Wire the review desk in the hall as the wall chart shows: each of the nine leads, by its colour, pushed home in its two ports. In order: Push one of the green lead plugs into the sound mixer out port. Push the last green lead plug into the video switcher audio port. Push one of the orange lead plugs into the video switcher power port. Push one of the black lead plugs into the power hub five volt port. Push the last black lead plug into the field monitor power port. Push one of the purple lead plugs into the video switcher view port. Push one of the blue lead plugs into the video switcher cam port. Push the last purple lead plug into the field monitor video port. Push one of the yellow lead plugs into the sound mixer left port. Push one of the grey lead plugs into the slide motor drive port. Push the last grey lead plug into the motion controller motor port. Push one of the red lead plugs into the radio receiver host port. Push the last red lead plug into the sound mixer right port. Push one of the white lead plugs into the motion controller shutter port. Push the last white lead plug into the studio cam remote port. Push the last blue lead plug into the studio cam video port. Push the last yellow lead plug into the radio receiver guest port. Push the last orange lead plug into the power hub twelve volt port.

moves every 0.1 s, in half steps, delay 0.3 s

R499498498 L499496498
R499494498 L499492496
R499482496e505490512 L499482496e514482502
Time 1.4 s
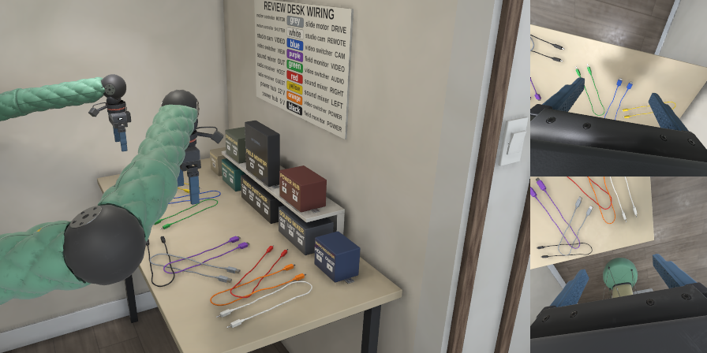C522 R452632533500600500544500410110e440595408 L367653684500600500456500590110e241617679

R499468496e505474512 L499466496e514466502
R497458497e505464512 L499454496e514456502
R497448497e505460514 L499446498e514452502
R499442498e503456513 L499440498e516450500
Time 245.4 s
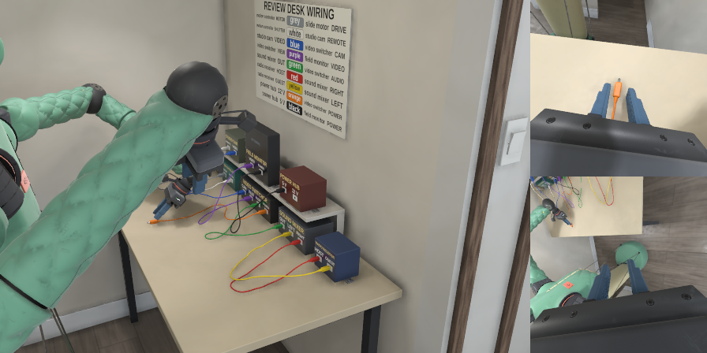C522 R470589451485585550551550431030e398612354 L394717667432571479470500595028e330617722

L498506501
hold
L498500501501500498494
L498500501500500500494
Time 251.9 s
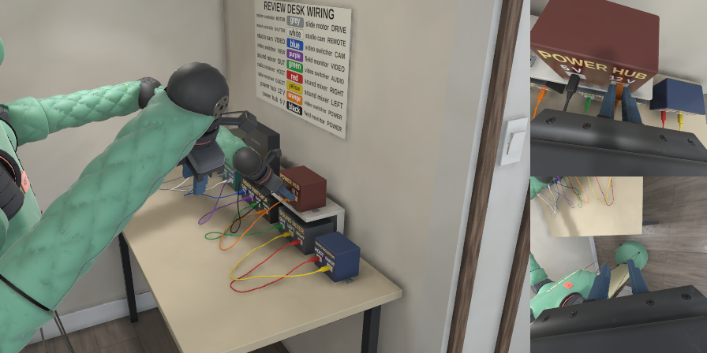C522 R470590451485585550551550431030e399612355 L521679625563571532545500411012e393604687

hold
L498498501501500498500
L497498503501500496514
hold
hold
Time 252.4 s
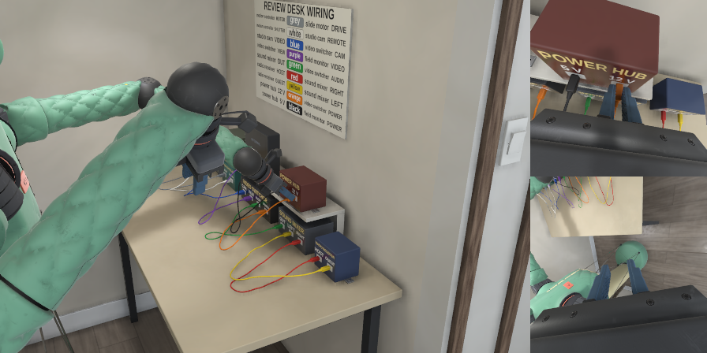C522 R470590451485585550551550431030e399612355 L521679625563571532545500411012e394604687

L494494498
L492492498
L487486494
L477476492
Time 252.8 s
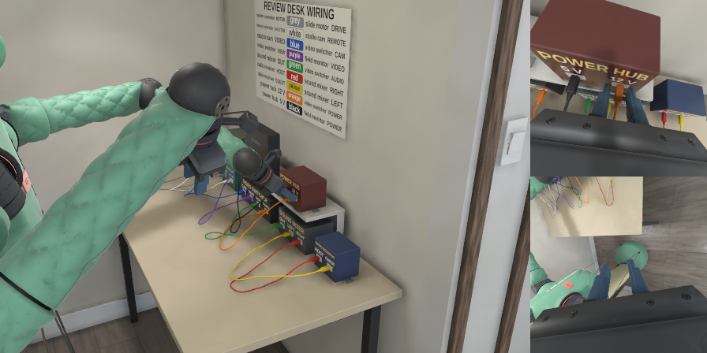C522 R470590451484585550551550431030e399612355 L521679626564570532545500411026e393605688

L457462491
L436450491501500498500e481474516
L414446504503498497500e463468531
L398448516503500495500e447474542
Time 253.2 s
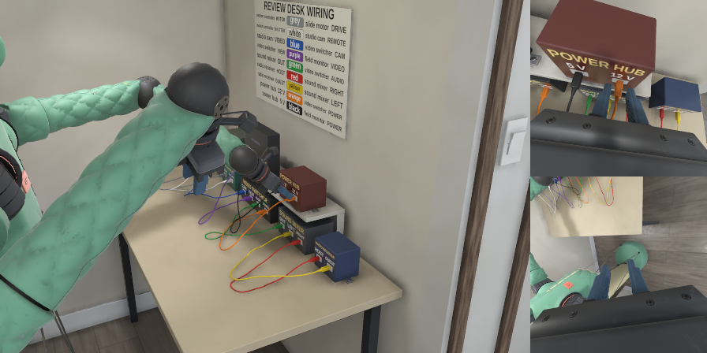C522 R470590451484585550551550431030e399612354 L518675624564570532545500411026e392603689

L391458537504500493500e427480555
L389468551505500491500e416486558
L386470556505500491500e408494558
L385470558505498491500e402496557
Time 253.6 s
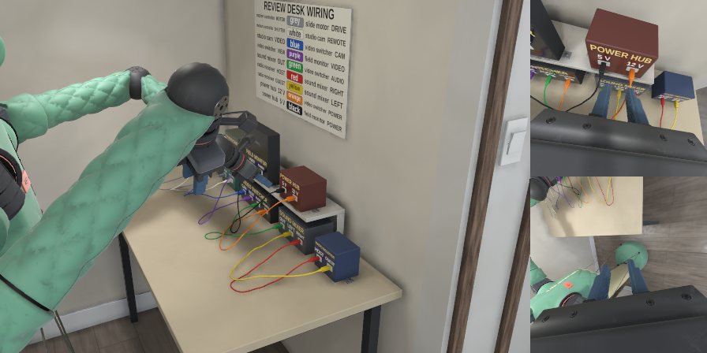C522 R470590451485585550551550431030e398612354 L499665626567567533545500411026e382596697

L387470559505498491500e397500553
L385470558505500491500e385500552
L386472556505500491500e382500545
L388472555505500491500e381506537
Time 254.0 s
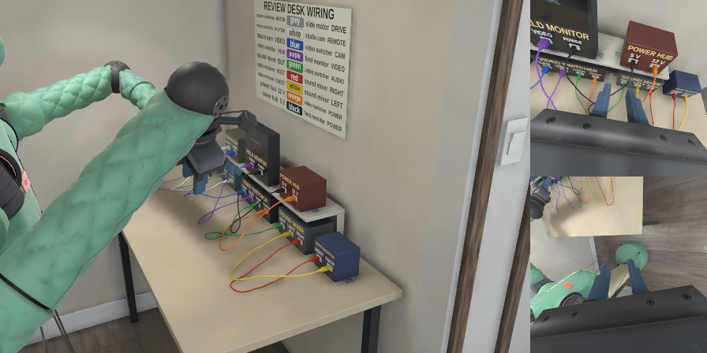C522 R470590451485585550551550431030e399612354 L474658637571560536545500411026e360594711

L397474551505500491500e382510531
L413478545504500493500e394510524
L437482533503498495500e429508512
L461490521503498497500e456504509
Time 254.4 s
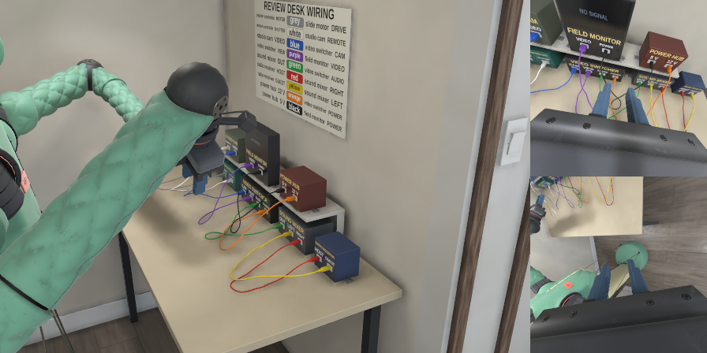C522 R470590451485585550551550431030e398612354 L450652649576554538545500411026e332594721

L483496510
hold
hold
hold
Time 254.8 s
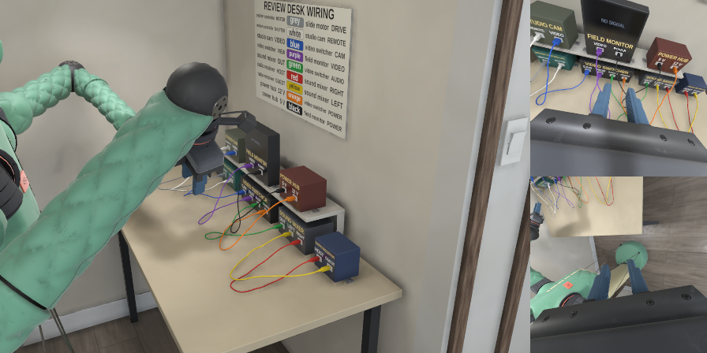C522 R470589451485585550551550431030e398612354 L438649655577550539545500411026e314595725

hold
hold
hold
hold
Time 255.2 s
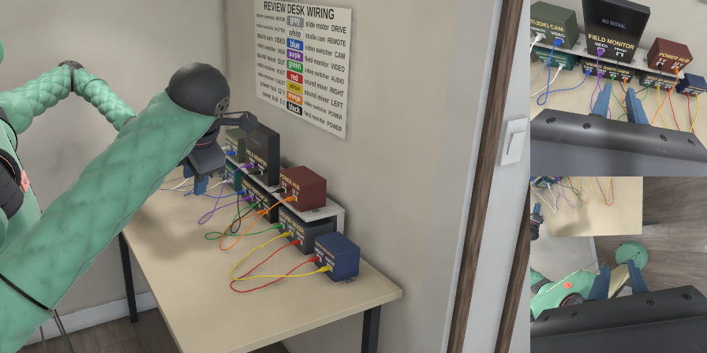C522 R470590451484585550551550431030e399612354 L438649655577550539545501411026e313595725

hold
hold
hold
hold
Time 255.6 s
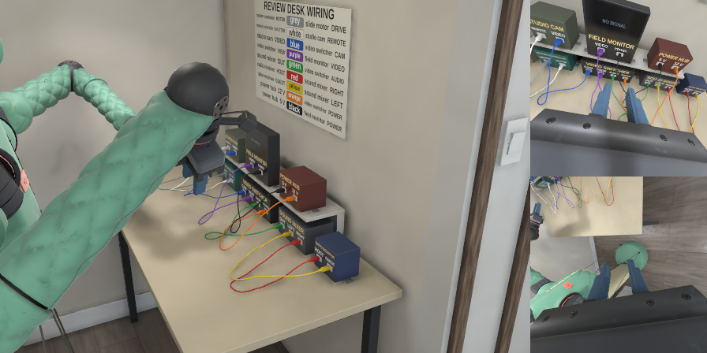C522 R470590451485585550551550431030e399612354 L438649655577550539545501411026e313595725

hold
hold
hold
hold
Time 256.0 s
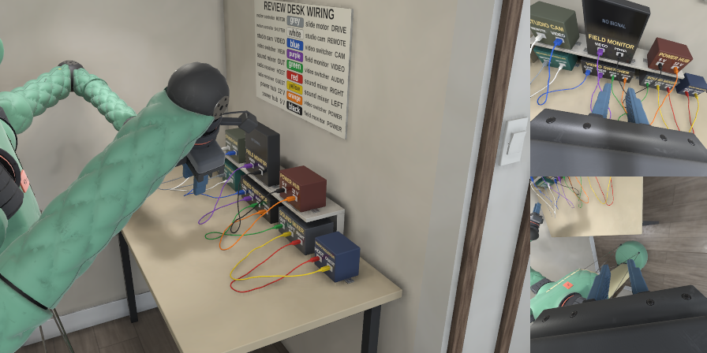C522 R470590451484585550551550431030e398612354 L438649655577550539545501411026e313595725

done
